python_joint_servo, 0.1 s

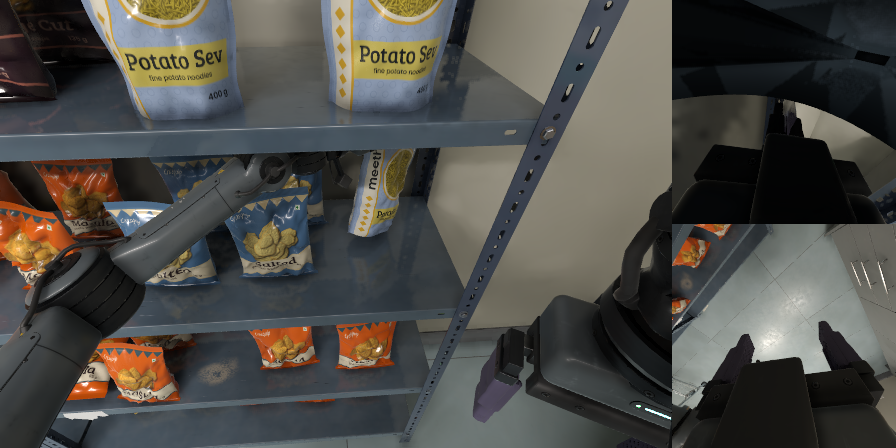R joints 170 12 -137 112 -38 64 -172, 382 -86 289, 0 0 -100, 0 -100 0, 94. L joints 80 36 -63 65 -15 -5 73, 848 204 307, 91 -42 0, -42 -91 -1, 6. Torso joints 353. Base. Head 25 41. Camera 236 35 575, 68 32 -66, 42 -91 0
right.servo_j([2.960, 0.206, -2.386, 1.948, -0.659, 1.114, -3.010])
right.gripper.move(0.094)
left.servo_j([1.399, 0.621, -1.102, 1.138, -0.256, -0.090, 1.283])
left.gripper.move(0.006)
torso.move(0.353)
base.move(0.000, 0.000, 0.000)
head.move(0.433, 0.722)

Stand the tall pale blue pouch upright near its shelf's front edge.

right.servo_j([2.959, 0.205, -2.386, 1.947, -0.659, 1.113, -3.011])
left.servo_j([1.363, 0.666, -1.079, 1.276, -0.273, -0.105, 1.306])
left.gripper.move(0.003)
